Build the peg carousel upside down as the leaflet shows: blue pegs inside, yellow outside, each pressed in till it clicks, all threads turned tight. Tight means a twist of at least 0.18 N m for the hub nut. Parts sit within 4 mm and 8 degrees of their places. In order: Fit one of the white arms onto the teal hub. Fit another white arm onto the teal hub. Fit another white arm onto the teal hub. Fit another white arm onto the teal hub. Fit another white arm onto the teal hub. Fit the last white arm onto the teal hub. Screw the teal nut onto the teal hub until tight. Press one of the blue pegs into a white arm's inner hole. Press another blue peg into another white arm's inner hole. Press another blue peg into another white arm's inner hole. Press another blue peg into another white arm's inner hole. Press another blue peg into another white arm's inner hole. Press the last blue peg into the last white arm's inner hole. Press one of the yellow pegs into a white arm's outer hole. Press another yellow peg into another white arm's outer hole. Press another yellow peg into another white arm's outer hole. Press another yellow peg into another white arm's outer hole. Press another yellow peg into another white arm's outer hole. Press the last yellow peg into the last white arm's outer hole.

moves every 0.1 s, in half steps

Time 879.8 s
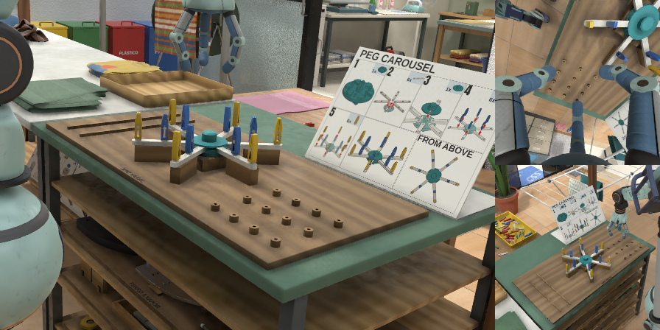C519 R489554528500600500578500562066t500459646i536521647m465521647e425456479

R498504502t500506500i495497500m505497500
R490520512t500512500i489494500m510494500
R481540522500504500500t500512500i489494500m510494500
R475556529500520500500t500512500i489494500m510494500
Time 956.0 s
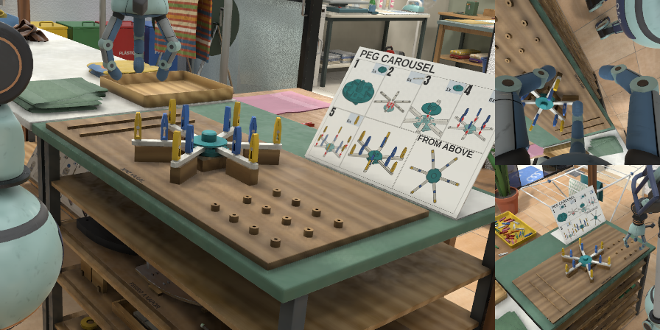C519 R462556508500600501406500534066t500459646i535521647m465521647e400455459

hold
hold
hold
hold
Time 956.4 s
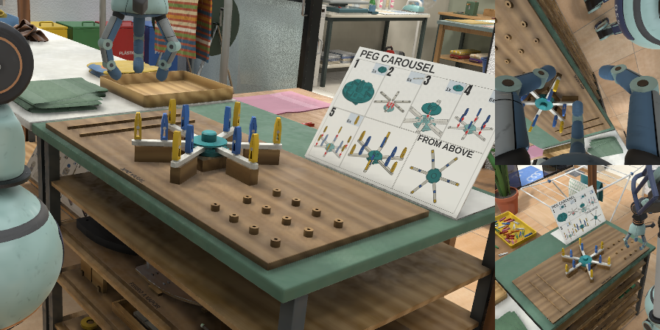C519 R462556508500600500406500534066t500459646i535521647m465521647e400455459

hold
hold
hold
hold
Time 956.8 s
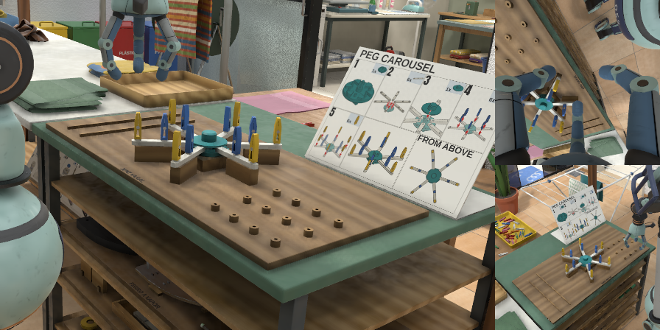C519 R462556508500600500406500534066t500459646i535521647m465521647e400455459

hold
hold
hold
hold
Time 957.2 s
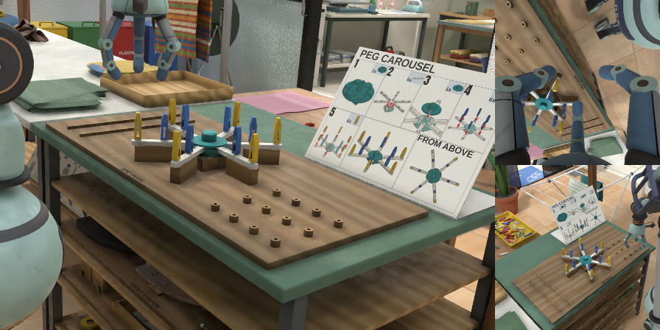C519 R462556508500600500406500534066t500459646i535521647m465521647e400455459

done
